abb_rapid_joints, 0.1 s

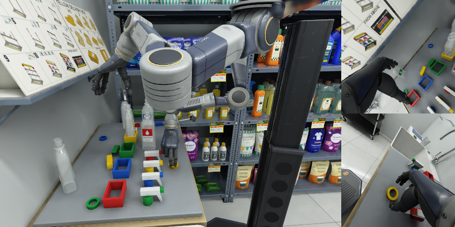R joints -86 30 87 72 7 -80 -101, 331 79 61, 0 0 -100, -18 98 0, 61, tips 15 9 124, 24 84 126, 6 85 125, -10 41 66, -21 39 59. L joints 51 75 -74 108 51 -86 48, 517 198 399, 0 0 -100, -100 0 0, 96, tips 15 12 123, 21 -106 124, 4 -106 125, -13 -107 122, -28 -104 102. Torso joints 827. Base. Camera 152 775 563, 25 -90 -36, -97 -26 -1
T_ROB_R: MoveAbsJ [-86.0,29.8,87.1,71.8,6.8,-80.2,-101.0], vmax, fine, tool0;
T_ROB_R: g_MoveTo 60.5;
T_ROB_R: Set_thumb [14.7,8.8,124.5];
T_ROB_R: Set_index [24.0,84.1,125.5];
T_ROB_R: Set_middle [6.1,84.5,125.4];
T_ROB_R: Set_ring [-9.9,40.5,65.9];
T_ROB_R: Set_little [-21.1,39.0,59.5];
T_ROB_L: MoveAbsJ [51.2,74.6,-73.7,107.6,51.0,-85.6,48.3], vmax, fine, tool0;
T_ROB_L: g_MoveTo 96.0;
T_ROB_L: Set_thumb [15.1,12.0,123.1];
T_ROB_L: Set_index [21.1,-105.7,124.2];
T_ROB_L: Set_middle [4.0,-106.2,125.3];
T_ROB_L: Set_ring [-12.5,-106.9,121.5];
T_ROB_L: Set_little [-28.1,-104.4,102.2];
Set_torso [826.8];
Set_base [0.0,0.0,0.0];

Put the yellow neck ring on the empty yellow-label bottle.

T_ROB_R: MoveAbsJ [-84.8,29.6,86.5,69.3,7.0,-78.3,-101.8], vmax, fine, tool0;
T_ROB_R: g_MoveTo 50.7;
T_ROB_R: Set_thumb [14.7,13.2,124.5];
T_ROB_R: Set_index [24.0,79.7,125.5];
T_ROB_R: Set_middle [6.1,80.1,125.4];
T_ROB_R: Set_little [-21.6,39.1,59.0];
T_ROB_L: MoveAbsJ [51.1,74.6,-73.7,107.6,51.0,-85.6,48.3], vmax, fine, tool0;
